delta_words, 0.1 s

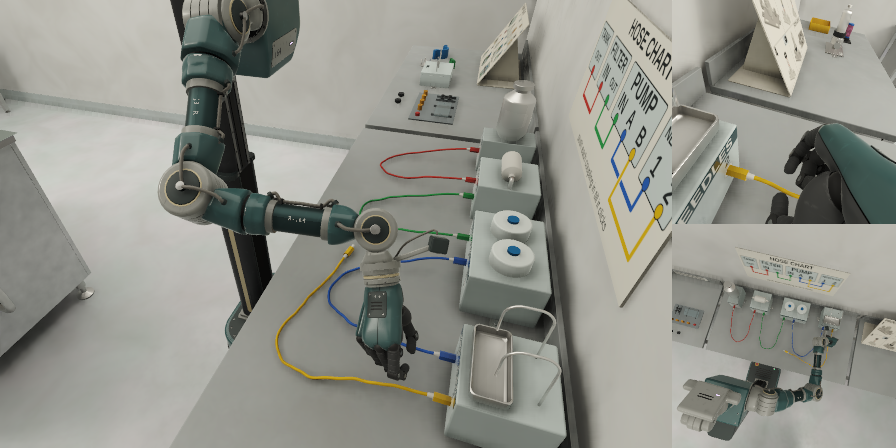R 110 593 358, 41 90 -17, -39 0 -92, 11, tips 17 28 107, 17 66 108, 7 43 74, -10 40 66, -21 39 60. Base. Camera 687, -1 64 77, 100 2 0

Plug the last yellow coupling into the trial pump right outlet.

R left 24 up 22 away 42 ccw 11t500500500i500500500m500500500r500500500l500500500 B500500500
